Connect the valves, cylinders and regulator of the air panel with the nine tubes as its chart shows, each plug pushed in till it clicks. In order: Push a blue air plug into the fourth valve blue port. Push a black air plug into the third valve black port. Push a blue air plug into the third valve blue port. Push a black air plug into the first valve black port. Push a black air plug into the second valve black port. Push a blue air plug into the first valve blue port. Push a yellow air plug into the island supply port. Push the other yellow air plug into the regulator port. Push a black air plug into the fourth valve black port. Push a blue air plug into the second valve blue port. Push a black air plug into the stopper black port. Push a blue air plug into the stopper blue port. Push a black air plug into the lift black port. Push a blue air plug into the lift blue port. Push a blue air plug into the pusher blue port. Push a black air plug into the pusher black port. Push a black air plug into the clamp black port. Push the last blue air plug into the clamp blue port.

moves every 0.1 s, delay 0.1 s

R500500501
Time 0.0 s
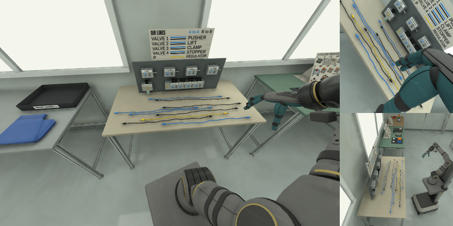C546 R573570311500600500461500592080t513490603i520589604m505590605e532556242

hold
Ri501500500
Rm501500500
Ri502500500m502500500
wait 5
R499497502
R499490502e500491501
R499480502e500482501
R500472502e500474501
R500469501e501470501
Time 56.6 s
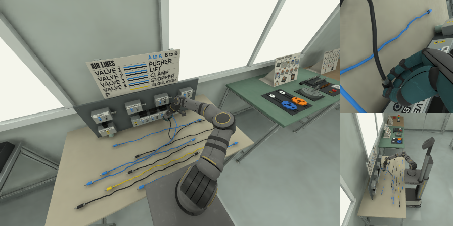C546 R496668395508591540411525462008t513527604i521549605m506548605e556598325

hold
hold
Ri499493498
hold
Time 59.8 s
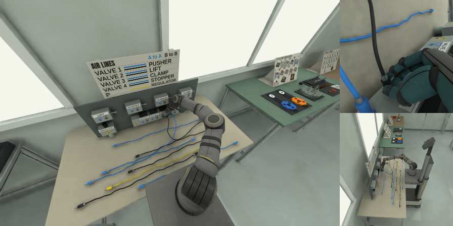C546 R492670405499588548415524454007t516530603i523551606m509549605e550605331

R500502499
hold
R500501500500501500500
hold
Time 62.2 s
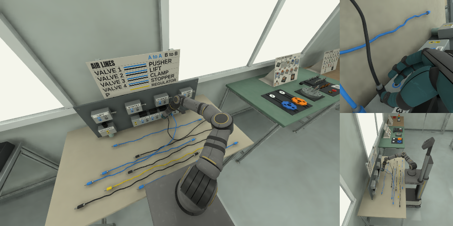C546 R493663396501587549412524458024t513521604i520557605m505557605e558598324

R480479471496517504500
R465485474495522505500
R455491475495525505500
R450494475495526506500
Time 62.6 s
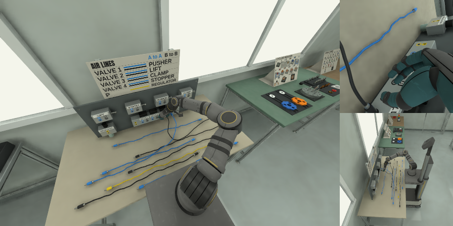C546 R486658388507589545405519476024t513521604i520557605m505557605e557587320

R448496475495526506500
R447497475495526506500
R447497475495527506500
R447497475495527506500
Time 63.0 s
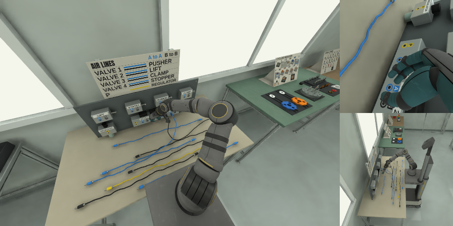C546 R468657379514592536401513505024t513521604i520557605m505557605e543574320

R448496475496527507500
R448496476496527507500
R448495476496527507500
R448495476496527507500e430482469
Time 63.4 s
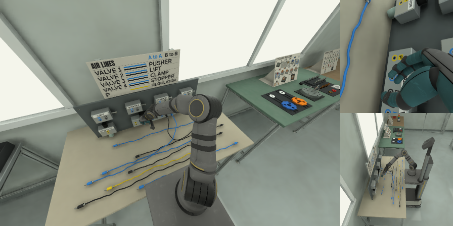C546 R453657372517595528406507532024t513521604i520557605m505557605e521563313

R447494476496527507500e436490468
R447495476496527507500
R447496476496527506500
R447497475496527506500
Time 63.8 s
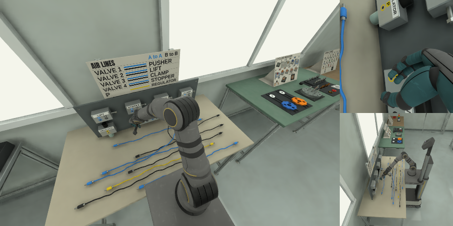C546 R439655365517597519416504554024t513521604i520557605m505557605e502561305

R447498475496527506500
R448498475496527506500
R448499475496527506500
R449499475496527506500
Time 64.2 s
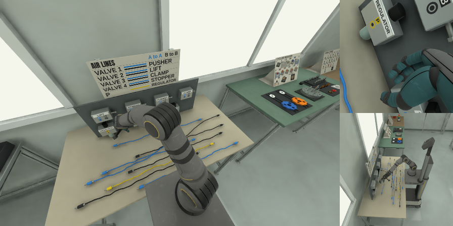C546 R423655358515598510435502576024t513521604i520557605m505557605e490564300

R449500475496527506500
R450500476496526506500
R453500477496525506500
R461499481497520505500
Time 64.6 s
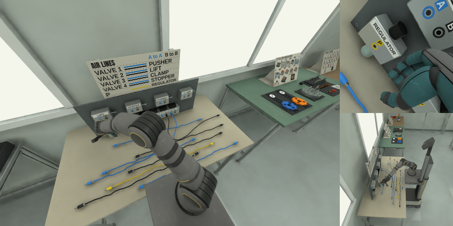C546 R407655350511599502458503591024t513521604i520557605m505557605e479572297

R472499486497515504500
R483499492
R492499496499505502500
R497500499500502501500
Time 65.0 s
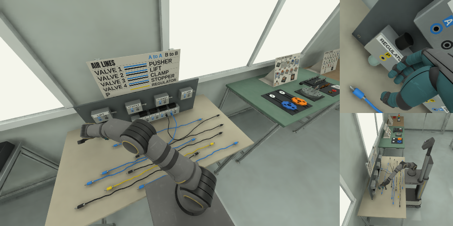C546 R399655346508600498470504595024t513521604i520557605m505557605e474577296

hold
hold
hold
B500499500
B500490500
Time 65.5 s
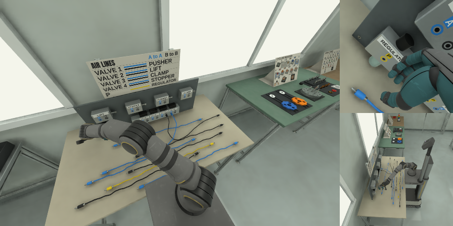C546 R399655346508600499471504596024t513521604i520557605m505557605e474577296

B500475500
B501461500
B501457500
B501463500
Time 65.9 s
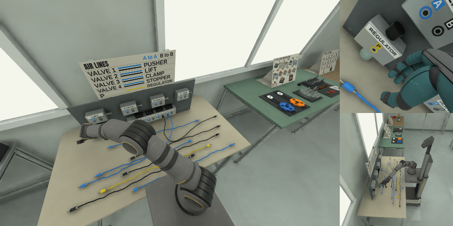C547 R399655346507600498471504596024t513521604i520557605m505557605e472577295

R499500499 B500478500
hold
hold
hold
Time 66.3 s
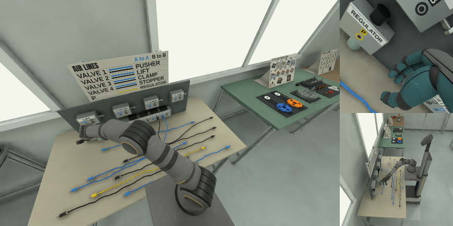C546 R399655346508600499471504596024t513521604i520557605m505557605e474577296

hold
R501506501
R499515500
R497533499
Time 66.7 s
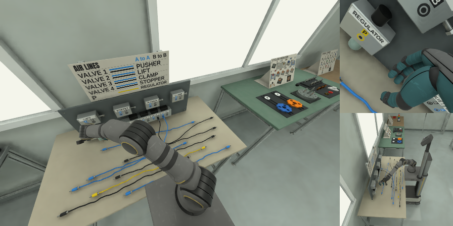C546 R399656346508600499471504596024t513521604i520557605m505557605e473578296

R495547499
R495556499
R496557499
R498546500
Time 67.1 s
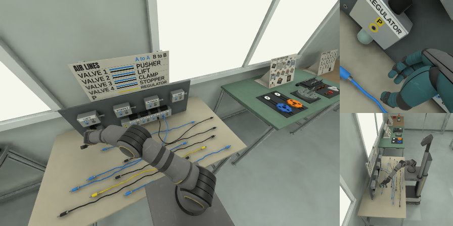C546 R397673346508600498471504596024t513521604i520557605m505557605e469586297

R499533500
R500518500
hold
R501503500
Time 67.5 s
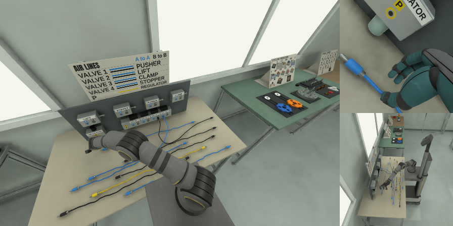C546 R397680346508600498471504596024t513521604i520557605m505557605e467591297

hold
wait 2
R500503501500499500500
R500508500
R500515500
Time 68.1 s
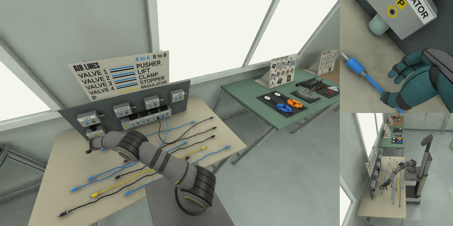C546 R397680346508600499470504595024t513521604i520557605m505557605e466592297

R500519500
R500519500
R500515500
hold
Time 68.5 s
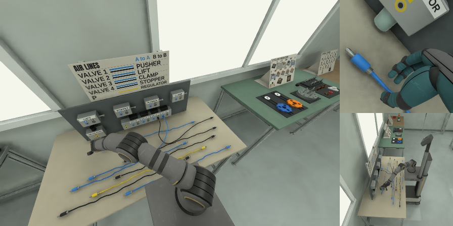C546 R397686345508600499470504595024t513521604i520557605m505557605e465596297

hold
hold
hold
Rt500503500i500496500m500495500
hold
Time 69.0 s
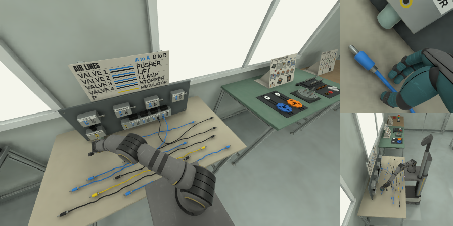C546 R397687346507600499470503595022t513521604i520556605m505556605e465596297

Rm500495500
Rt500503500i500496500m500497500
Rm500498500
Rt500503500
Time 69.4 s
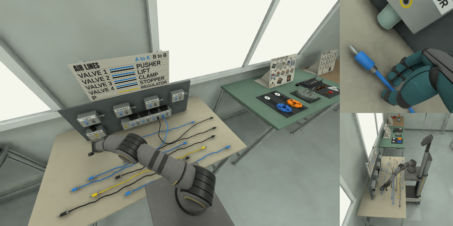C546 R396687346507600499470503595013t513525604i520551605m505551605e465596297

Rt500503500
Rt500499500i499500500
Rt500503499i499498499m500497499
Rt500507498i499495499m500495498
Rt501509498m500495498
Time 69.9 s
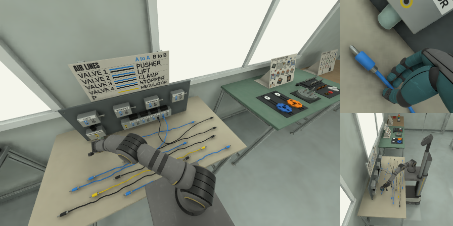C546 R397687345507600499470503595005t513530603i519548604m505547604e465597297

hold
Ri500497499m500497499
Rt500505498
R502501498
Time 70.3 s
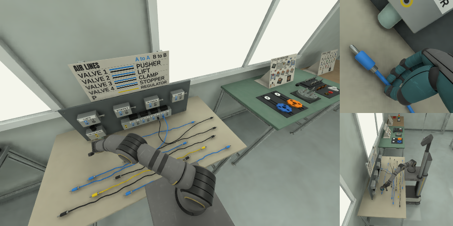C546 R397687345508600499470504595003t513532603i520547604m506547604e465596297

R504501494t500503499
R508500486i500498500m500498500
R512501475t500502500
R516501465500499500500
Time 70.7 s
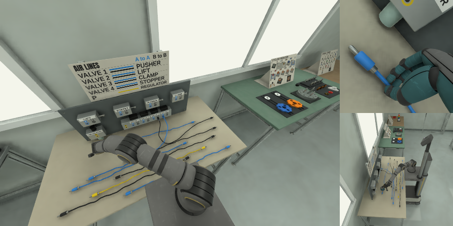C546 R398687342507600499470503595003t513531603i520547604m506546604e465594295

R518501459t500501500i500499500
R520501456
R521501456t499500500m500499500e503478475
R521502455t499499500i499500500e504480476
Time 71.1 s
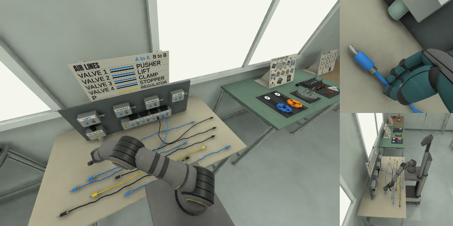C546 R404687328507600499469503595004t513530604i520547605m506546605e465586287

R521502456
R519502460500499499500i500501501
R515502468
R511502478t500499500m499500500
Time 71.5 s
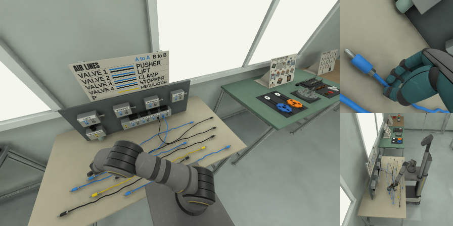C546 R408687318507600500469502595005t513529604i520548605m506546605e466581280

hold
hold
hold
hold
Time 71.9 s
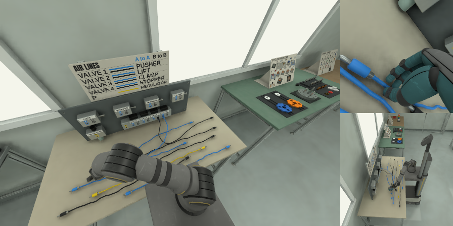C546 R410687315507600500468502595007t513528604i520548606m505546605e467580278

hold
R502497499i500500499m501501500
R502490498499500499500t500497501i500503500m501505501
R501475498t500494501i500507500m500509500
R501462499t500494501i500508500m500509500
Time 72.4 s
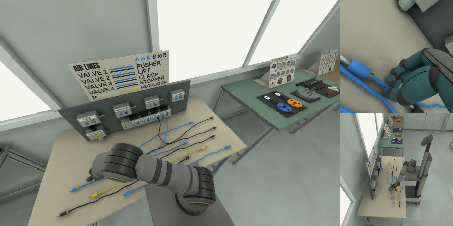C546 R410686314508600499468503595010t513527604i520550605m506549606e468578278

R501460499499500500500i500506500
R501466500
R500478500
R500488500499500499500
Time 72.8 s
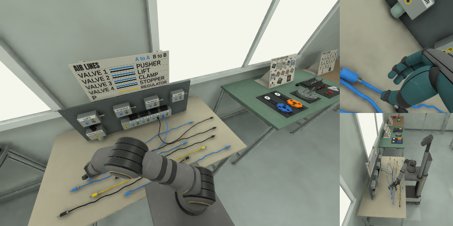C546 R410675314508600499468504595022t513522605i520557605m505557605e473572279

hold
hold
R501500501
hold
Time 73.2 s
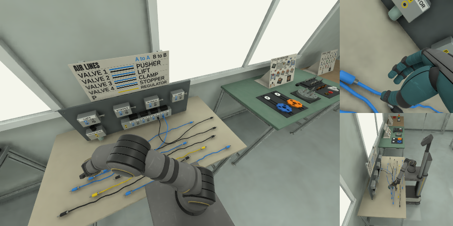C546 R410673314509600498468505595022t513522605i520557605m505557605e473571279

hold
hold
R501500501
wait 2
R501499501500497500500
R501498501501492500500
R502497501503483500500
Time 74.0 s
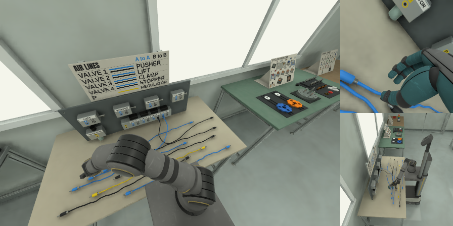C546 R410673314509600499466504594022t513522605i520557605m505557605e474571280

R503495500504475500500
R504495501506469499500
R506496501506466499500
R507497501507464499500
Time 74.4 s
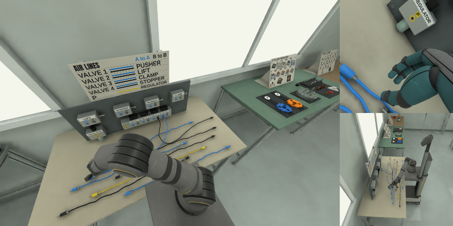C546 R411672314509599507441500581022t513522605i520557605m506557605e476568278

R508497501506463499500e510489492
R509497501506463498500e511490500
R511499501506463497500
R512500502506463497500
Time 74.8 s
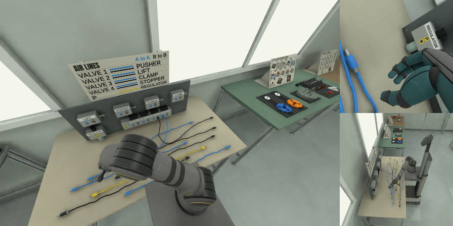C546 R413671315506598516415496553022t513522605i520557605m506557605e480564277

R511499501506463498500
R510498501506462499500
R508496501506462499500e531499557
R508496502506462499500e535504561
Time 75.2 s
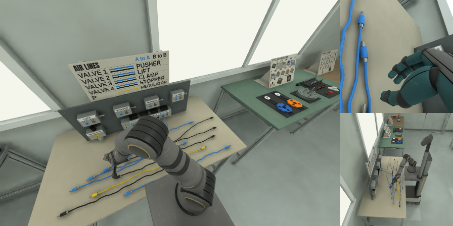C546 R416671315501597524401497517022t513522605i520557605m506557605e487562291

R508496503506462499500e540510564
R508495504506462500500e542515561
R508495504506462500500e541518555
R508494504505462501500
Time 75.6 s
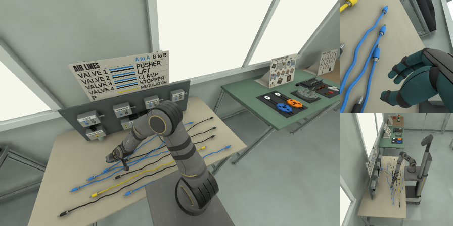C546 R419671316492596529403499478022t513522605i520557605m506557605e498566309

R507495504504462501500
R507496505502462502500
R508497505500462501500
R508499505498462501500
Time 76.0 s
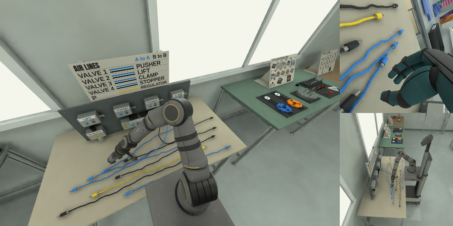C546 R420670317481594527419500442022t513522605i520557605m506557605e507571319

R509499505497462500500
R509500505497462500500
R508499505497463500500
R508499504497463500500
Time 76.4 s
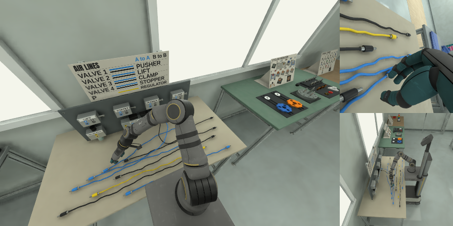C546 R423670318472595515448498415022t513522605i520557605m506557605e507576323

R508499504497463500500
R508500505497462500500
R508500505497462500500
R507500504497462500500
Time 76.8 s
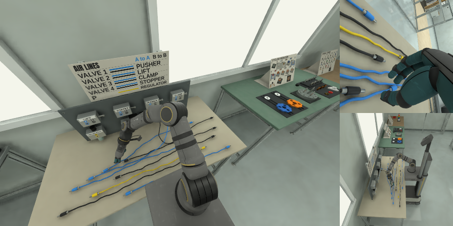C546 R425670319469595498490495401022t513522605i520557605m506557605e500580322

R507499504498463500500
R507499504498463500500
R507499504498463499500
R507499504498463499500
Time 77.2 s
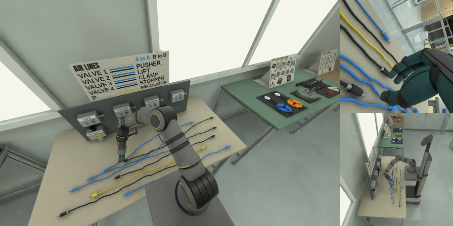C546 R427670319472595486524493403022t513522605i520557605m506557605e489584320

R506499504498464499500
R505499503498470500500
R504500502498477500500
R503500501499486500500
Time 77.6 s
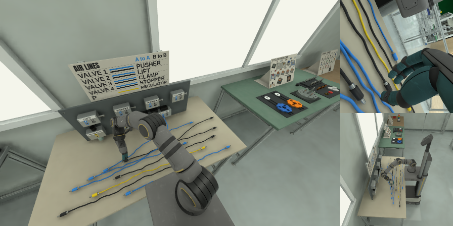C546 R429670320479594475555491417022t513522605i520557605m506557605e480590315

hold
hold
hold
hold
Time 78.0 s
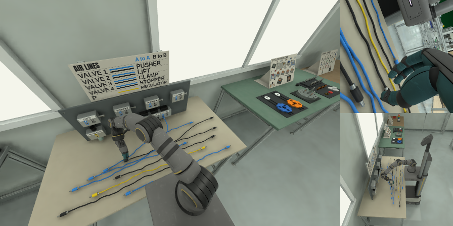C546 R429670320480594474560490420022t513522605i520557605m506557605e478591314

B500501500
B500509500
B500524500
B499540500
B499551500
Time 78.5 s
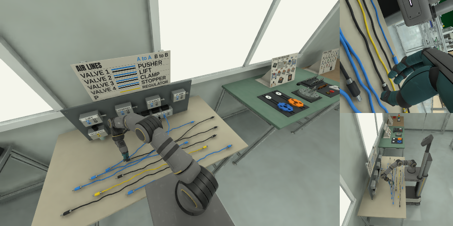C547 R429670320480594474560490420022t513522605i520557605m506557605e480591315

B499555500
B500551500
B500541500
B500526500
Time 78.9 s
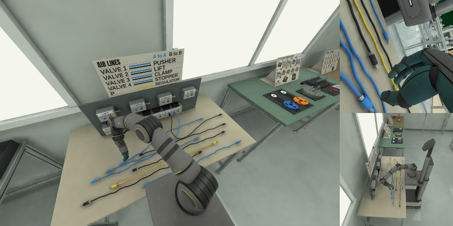C546 R430670320480595474560490420022t513522605i520557605m506557605e479591314

hold
hold
hold
hold
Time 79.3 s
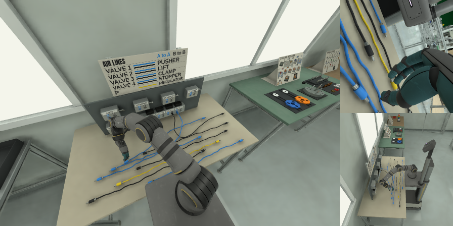C546 R429670320480594474560491420022t513522605i520557605m506557605e478591314

hold
hold
hold
R501504500
R500510500
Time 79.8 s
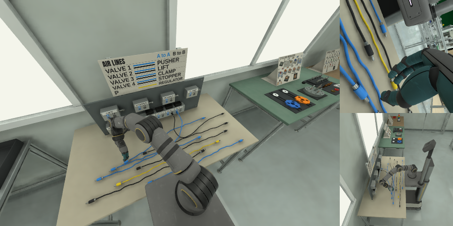C546 R429670320480594474560490420022t513522605i520557605m506557605e478591314

R500519500e492511497
R500525500e489515496
R500524501e489515495
R500519501e492512495
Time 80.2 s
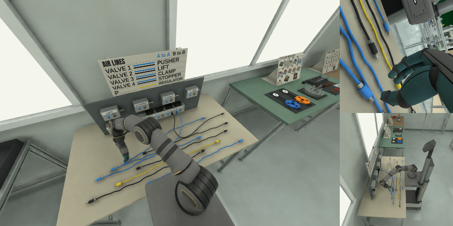C546 R429676320480594474560490420022t513522605i520557605m506557605e476595313

R501511501
hold
R501502500
hold
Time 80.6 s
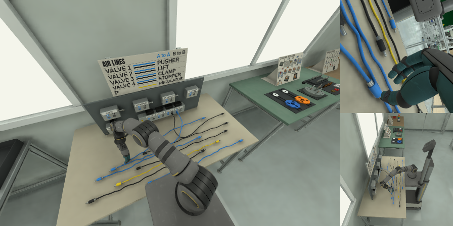C546 R429679320480594474560490420022t513522605i520557605m506557605e474596312

hold
hold
R500503501
R500508502500501501500
R499513503500502501500e495510498
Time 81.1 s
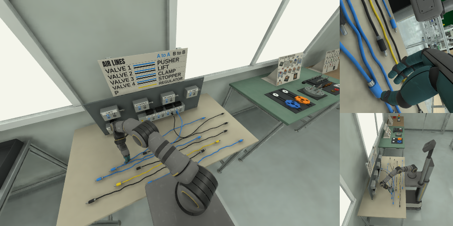C546 R429680320480594474560490420022t513522605i520557605m506557605e474597312

R499515503500503501500e494512499
R498513505500505500500e495512498
R497510506500508500500e497509499
R496507507500509500500e498508500
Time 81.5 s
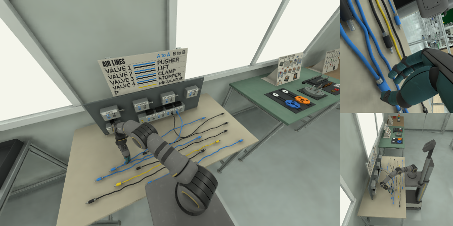C546 R428684321479594474557491418022t513522605i520557605m506557605e473601312

R496506507500509500500e499507500
R497505505e498507500
R498505503500504500500e498505498
hold
